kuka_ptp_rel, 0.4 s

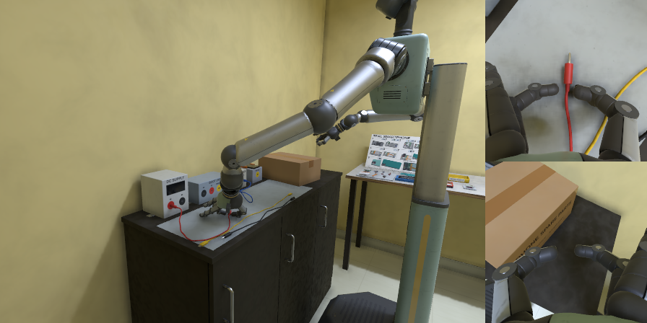R joints -32 55 9 128 -26 -28 134, 486 -313 1061, 75 25 -61, 45 -87 21, 21, tips 0 -20 129, 23 102 129, 0 18 131, -23 103 129. L joints 23 52 -23 38 -64 12 79, 505 533 865, 41 -43 -81, -83 -54 -13, 18, tips 0 18 128, 23 -97 134, 0 -17 131, -23 -100 131. Torso joints 925. Base. Camera -95 1273 1270, 58 -79 -20, -81 -59 1

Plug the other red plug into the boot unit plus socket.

R: GRIP(21.6)
L: PTP_REL {A1 -0.02, A2 0.01, A3 0.02, A4 0.05, A5 0.00, A6 -0.03, A7 0.03}
L: GRIP(8.5)
L: SET_thumb({thumb_x 0.0, thumb_y -4.4, thumb_z 0.4})
L: SET_middle({middle_x 0.0, middle_y 5.1, middle_z 0.1})
L: SET_ring({ring_x 0.0, ring_y 1.2, ring_z 1.2})
